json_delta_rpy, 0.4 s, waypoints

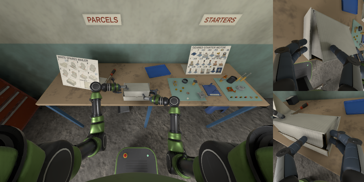R 566 -94 951, 77 46 -44, 47 -88 -10, 60, tips 0 -40 145, 12 38 146, -12 37 147. L 597 114 962, 41 -49 -77, -3 -85 52, 62, tips 0 41 146, 12 -38 146, -12 -38 146. Base. Head 0 53. Camera 106 1 1590, 61 0 -80, 0 -100 0

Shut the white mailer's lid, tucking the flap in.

{"right": {"position": {"x": 0.4, "y": -1.2, "z": -3.4}, "rotation": {"roll": -0.4, "pitch": -0.8, "yaw": 1.3}, "grip": 0.51, "thumb": {"thumb_x": 0.0, "thumb_y": 1.2, "thumb_z": -0.6}, "index": {"index_x": 0.0, "index_y": 0.2, "index_z": 0.0}, "middle": {"middle_x": 0.0, "middle_y": 10.9, "middle_z": 0.7}}, "left": {"position": {"x": -3.1, "y": -0.4, "z": -6.1}, "rotation": {"roll": 0.7, "pitch": 1.3, "yaw": 0.0}, "grip": 0.47, "thumb": {"thumb_x": 0.0, "thumb_y": -3.0, "thumb_z": 0.0}, "index": {"index_x": 0.0, "index_y": 0.0, "index_z": 0.6}, "middle": {"middle_x": 0.0, "middle_y": 0.2, "middle_z": 0.0}}, "base": {"forward": 0.0, "left": -0.1, "turn_left": 0.0}}
